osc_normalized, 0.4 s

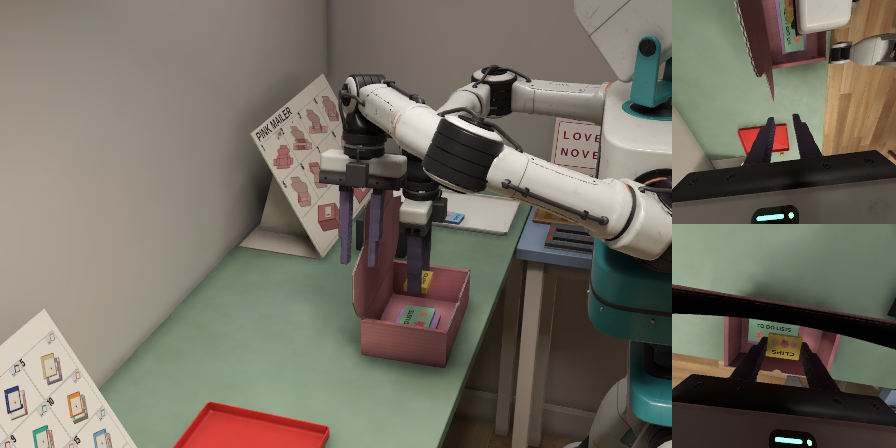R 434 -25 104, 0 -1 -100, -2 -100 1, 60. L 496 163 236, -1 21 -98, -100 3 2, 33. Base. Camera 155 1489 969, 25 -86 -44, -96 -27 -1

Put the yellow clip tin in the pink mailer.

[0.000, 0.003, -0.082, 0.000, 0.000, 0.000, 0.10, 0.000, 0.000, 0.000, 0.000, 0.000, 0.000, 0.48, 0.000, 0.000, 0.000]
